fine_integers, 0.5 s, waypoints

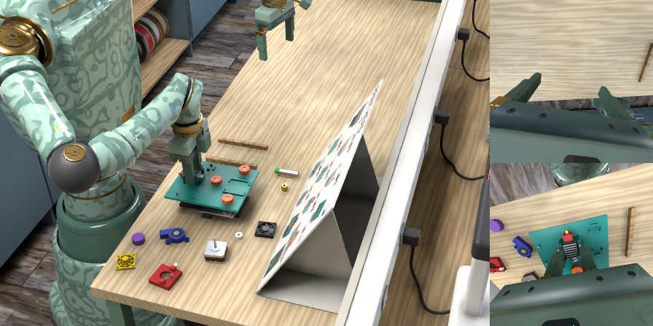R 387 -151 74, 0 0 -100, 0 100 0, 28. L 432 317 151, 1 0 -100, -29 -96 0, 110. Base. Camera 973 -1252 1055, -31 73 -61, 94 34 -6
38673,-15126,7385,-38,-31382,-4,2792,43198,31682,15080,-31052,4638,-115,11000,0,0,0

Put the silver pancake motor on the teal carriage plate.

38991,-15550,11883,-1382,-31353,-10,2791,43188,31693,15104,-31052,4638,-117,11000,11,18,-4
